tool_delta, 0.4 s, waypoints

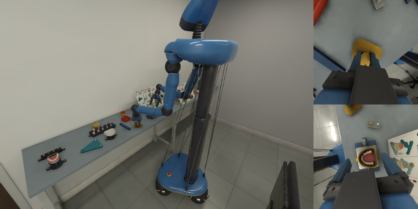R -30 627 1364, -29 91 -31, -74 0 67, 94. L -192 747 1132, 3 97 25, 99 -1 -11, 29. Base. Camera 1622, 1 41 91, 100 -1 0

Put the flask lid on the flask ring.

R497499498499499502500 L522503434501500497491 B500500500
